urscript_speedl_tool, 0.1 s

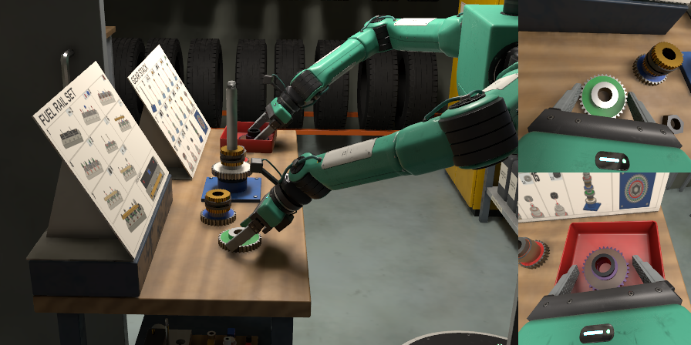R -9 633 1922, -71 70 -6, -10 -1 100, 103. L -35 639 1288, -68 71 20, 27 -1 96, 88. Camera 1540, 0 36 93, 100 -1 0

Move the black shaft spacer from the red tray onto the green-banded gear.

speedl(in_tool([0.040, -0.011, -0.044, 0.00, 0.00, 0.00]), a=5) # right
rq_move(17) # right
speedl(in_tool([0.013, -0.001, -0.015, 0.00, 0.00, 0.00]), a=5) # left
rq_move(75) # left
